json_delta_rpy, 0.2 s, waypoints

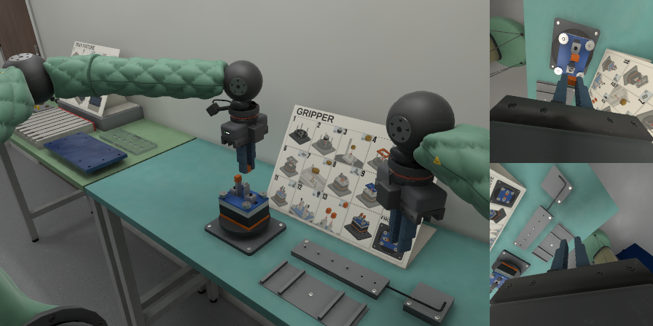R 571 -352 1063, 0 0 -100, -74 -68 0, 14. L 731 21 1047, 0 0 -100, 97 -26 0, 15. Camera 6 -389 1487, 77 44 -46, 47 -88 -5

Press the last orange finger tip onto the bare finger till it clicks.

{"right": {"position": {"x": -0.3, "y": 0.1, "z": 0.3}}, "left": {"position": {"x": -0.6, "y": -0.4, "z": -8.5}, "rotation": {"roll": -0.1, "pitch": 0.0, "yaw": 0.1}, "grip": 0.00}}
